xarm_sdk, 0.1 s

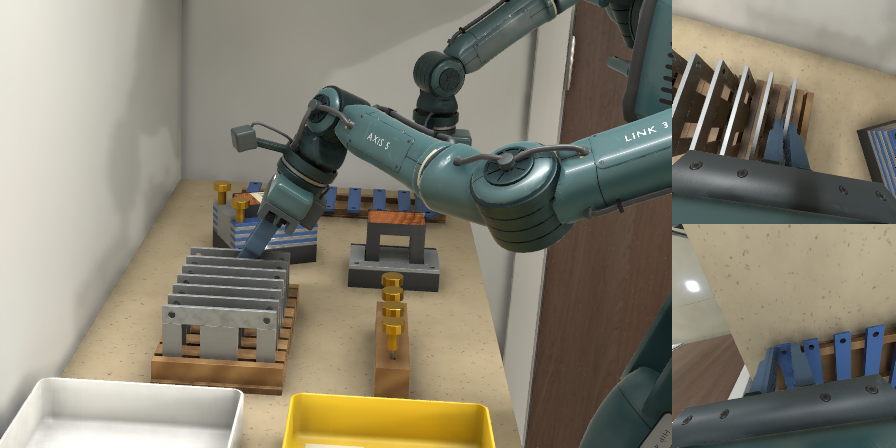R 250 -498 30, -1 -3 -100, 98 -17 0, 19. L 557 -145 77, 49 -9 -86, -17 -99 0, 5. Base. Camera 646 1118 553, -15 -94 -32, -99 14 5
right.set_servo_cartesian([249.9, -498.1, 29.7, -179.9, 2.0, 80.0])
right.set_gripper_position(150)
left.set_servo_cartesian([556.9, -144.5, 76.6, 179.8, -30.1, -9.8])
left.set_gripper_position(38)
base.move(0.0, 0.0, 0.0)

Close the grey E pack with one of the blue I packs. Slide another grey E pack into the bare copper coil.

right.set_servo_cartesian([249.9, -498.1, 33.7, -179.9, 2.0, 80.0])
right.set_gripper_position(75)
left.set_servo_cartesian([556.9, -144.5, 80.6, 179.7, -30.2, -9.6])
left.set_gripper_position(0)
base.move(0.1, 0.0, 0.0)
